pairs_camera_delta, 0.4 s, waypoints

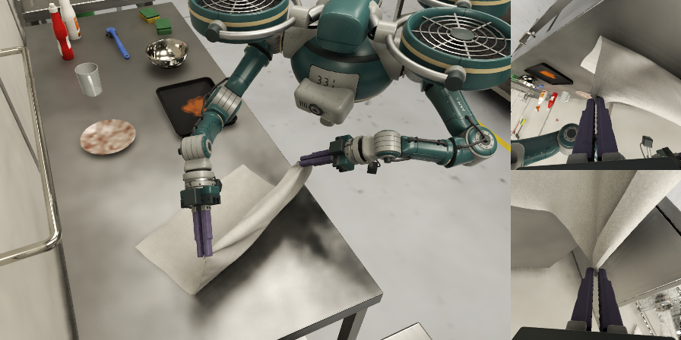R -109 176 966, 10 98 -18, 88 -17 -45, 7. L 130 -23 1169, -75 15 65, -17 90 -41, 3. Camera 977, 1 -71 -70

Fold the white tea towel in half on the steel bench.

R: position x=-33 y=-8 z=+23 rotation rx=+3.0 ry=-0.8 rz=+2.3 grip=-1 | L: position x=-26 y=-3 z=+22 rotation rx=-0.6 ry=-1.4 rz=+2.8 grip=+2
